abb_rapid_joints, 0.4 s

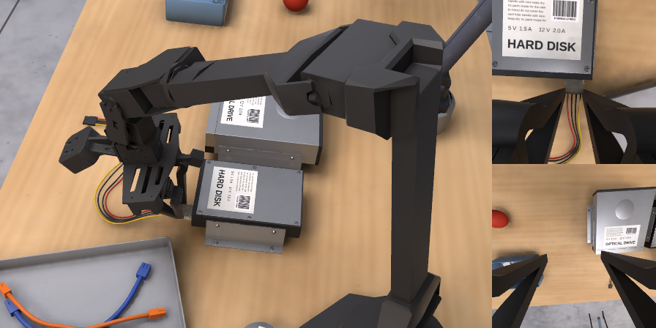R joints 62 24 58 1 95 59, 281 -41 210, 0 3 -100, -6 100 3, 66. L joints 27 14 110 8 70 25, 344 297 39, -28 -2 -96, -5 100 0, 21. Camera 220 817 719, 5 -67 -74, -99 -15 7
T_ROB_R: MoveAbsJ [62.4,24.4,58.4,0.8,95.4,59.2], vmax, fine, tool0;
T_ROB_R: g_MoveTo 66.0;
T_ROB_L: MoveAbsJ [26.6,14.4,109.8,8.5,70.1,25.4], vmax, fine, tool0;
T_ROB_L: g_MoveTo 20.6;

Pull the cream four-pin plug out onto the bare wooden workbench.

T_ROB_L: MoveAbsJ [24.2,15.4,106.5,7.2,69.9,24.7], vmax, fine, tool0;
T_ROB_L: g_MoveTo 10.3;
